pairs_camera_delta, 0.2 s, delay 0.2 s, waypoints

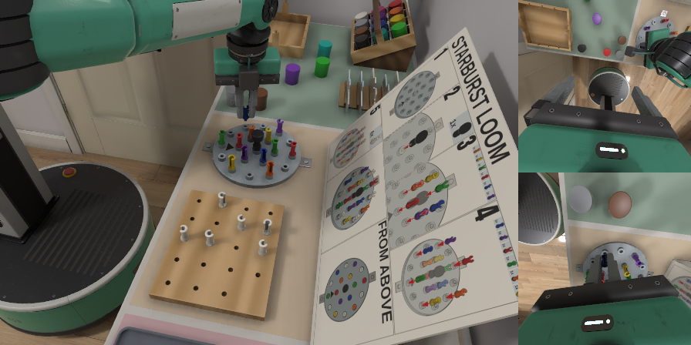R -26 -120 720, -4 68 73, 99 -5 11, 11. L -52 -419 636, -4 68 73, -22 71 -67, 110. Camera 1302, 4 -68 -73

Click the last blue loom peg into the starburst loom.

R: position x=+0 y=+4 z=+3 rotation rx=+0.2 ry=-0.7 rz=-1.4 grip=-11 | L: position x=+0 y=+0 z=+0 rotation rx=+0.0 ry=+0.0 rz=-0.1
